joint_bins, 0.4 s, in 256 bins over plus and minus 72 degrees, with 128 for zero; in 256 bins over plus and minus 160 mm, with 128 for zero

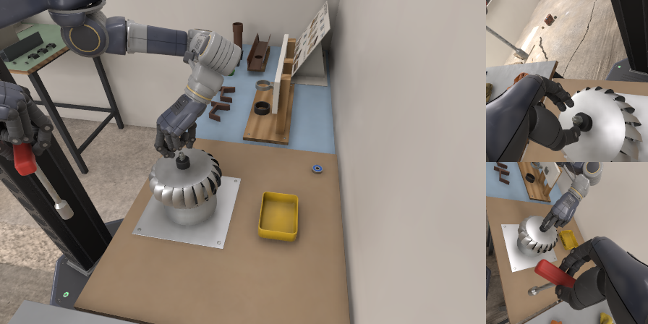R joints 58 92 -41 118 113 -94 9, 328 -137 385, 0 0 -100, 49 87 0, 16, tips 15 29 124, 24 61 125, 6 61 125, -10 43 56, -22 41 51. L joints 44 76 -73 93 112 -96 -69, 395 119 216, 0 0 -100, 52 86 0, 32, tips 15 -23 124, 24 -70 126, 6 -71 125, -10 -40 66, -22 -39 60. Torso joints 551. Base. Camera 768 -279 665, -33 65 -69, 89 45 0

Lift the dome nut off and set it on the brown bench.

128 128 128 128 128 128 128 5 128 128 128 128 128 128 128 128 128 128 128 128 128 128 128 130 125 124 129 125 131 127 54 128 126 128 128 134 128 128 132 128 128 128 128 128 128 128 128 128 128 128
